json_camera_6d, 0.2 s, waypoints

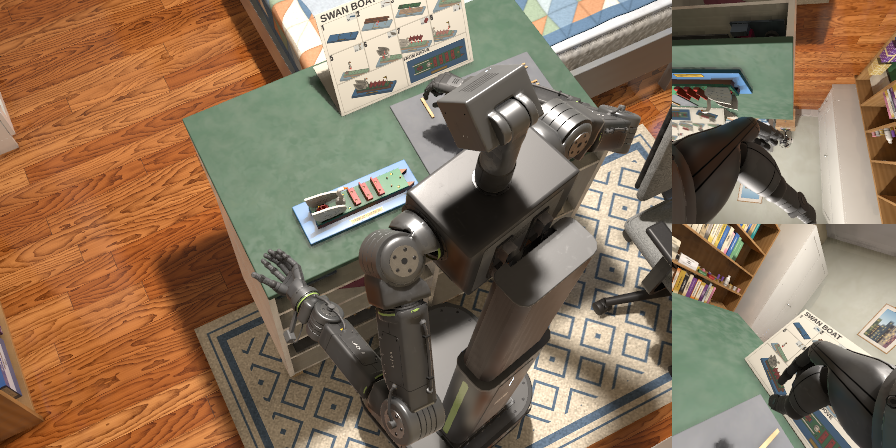R 246 -318 2066, -36 32 87, -77 -63 -8, 7, tips 13 25 104, 13 54 106, 5 36 62, -9 34 55, -18 34 49. L -166 97 1776, -86 -51 -3, -14 29 -95, 81, tips 13 10 103, 18 -89 104, 3 -90 105, -11 -90 102, -24 -88 86. Base. Camera 1866, -3 -44 -90
{"right": {"position": [0.246, -0.318, 2.066], "rotation": [-0.528, 0.703, -0.477, -0.769, -0.634, -0.083], "gripper": 0.007, "thumb": [0.013, 0.025, 0.104], "index": [0.013, 0.054, 0.106], "middle": [0.005, 0.036, 0.062], "ring": [-0.009, 0.034, 0.055], "little": [-0.018, 0.034, 0.049]}, "left": {"position": [-0.166, 0.097, 1.776], "rotation": [-0.495, 0.806, 0.325, -0.144, 0.293, -0.945], "gripper": 0.081, "thumb": [0.013, 0.010, 0.103], "index": [0.018, -0.089, 0.104], "middle": [0.003, -0.090, 0.105], "ring": [-0.011, -0.090, 0.102], "little": [-0.024, -0.088, 0.086]}, "base": [0.000, 0.000, 0.000]}

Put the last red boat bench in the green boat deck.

{"right": {"position": [0.280, -0.347, 2.094], "rotation": [-0.685, 0.623, -0.377, -0.699, -0.708, 0.100], "gripper": 0.007, "thumb": [0.013, 0.025, 0.104], "index": [0.013, 0.054, 0.106], "middle": [0.005, 0.037, 0.062], "ring": [-0.009, 0.034, 0.055], "little": [-0.018, 0.034, 0.049]}, "left": {"position": [-0.166, 0.097, 1.776], "rotation": [-0.495, 0.806, 0.325, -0.144, 0.293, -0.945], "gripper": 0.081, "thumb": [0.013, 0.010, 0.103], "index": [0.018, -0.089, 0.104], "middle": [0.003, -0.089, 0.105], "ring": [-0.011, -0.090, 0.102], "little": [-0.024, -0.088, 0.086]}, "base": [0.000, 0.000, 0.000]}
